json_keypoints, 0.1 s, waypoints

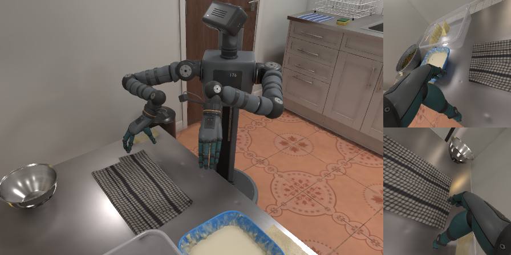R 353 -343 59, -2 3 -100, 57 -82 -3, 96, tips 15 -12 123, 21 106 124, 4 106 125, -13 107 122, -28 104 102. L 526 -55 178, 0 0 -100, -100 0 0, 96, tips 15 12 123, 21 -106 124, 4 -106 125, -13 -107 122, -28 -104 102. Camera 1356 23 832, -83 -12 -55, -14 99 -1
{"right": {"points": [355.3, -346.0, 179.2, 319.7, -295.2, 61.2, 386.1, -390.2, 57.3], "thumb": [14.9, -12.0, 123.1], "index": [21.1, 105.7, 124.2], "middle": [4.0, 106.3, 125.3], "ring": [-12.5, 106.7, 121.6], "little": [-28.2, 104.4, 102.2]}, "left": {"points": [526.2, -55.1, 298.2, 467.9, -54.9, 178.4, 583.9, -54.9, 178.1], "thumb": [15.0, 12.0, 123.1], "index": [21.1, -105.6, 124.2], "middle": [4.0, -106.2, 125.3], "ring": [-12.6, -106.9, 121.5], "little": [-28.1, -104.4, 102.2]}}

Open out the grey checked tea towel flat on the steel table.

{"right": {"points": [354.7, -345.7, 178.7, 319.6, -294.9, 60.6, 386.3, -389.8, 57.0], "thumb": [14.9, -9.5, 123.6], "index": [21.1, 103.1, 124.7], "middle": [3.9, 103.3, 125.3], "ring": [-12.6, 104.2, 121.6], "little": [-28.2, 102.3, 103.2]}, "left": {"points": [527.6, -56.4, 295.0, 469.3, -55.1, 175.2, 585.3, -57.1, 174.8], "thumb": [15.0, 9.5, 123.6], "index": [21.1, -103.1, 124.7], "middle": [4.0, -103.2, 125.3], "ring": [-12.6, -103.9, 121.5], "little": [-28.1, -102.4, 103.2]}}
